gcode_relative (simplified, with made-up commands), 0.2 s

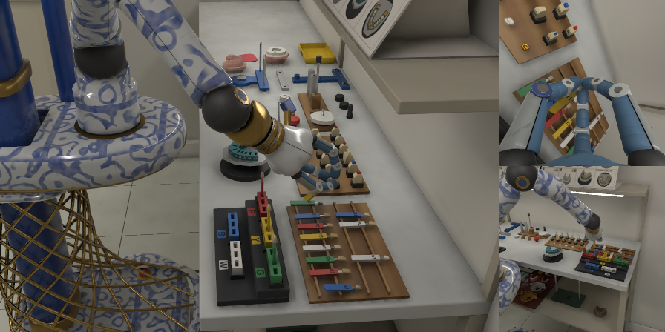R 498 -338 90, 73 20 -65, 50 -80 32, 4, tips 0 -11 146, 7 4 145, -9 7 147. Base. Camera 285 -1126 596, 8 85 -52, 100 -8 0

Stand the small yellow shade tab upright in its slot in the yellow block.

G91 G1 X-16.8 Y-3.3 Z13.0 A2.4 B-7.2 C1.6 S0.0
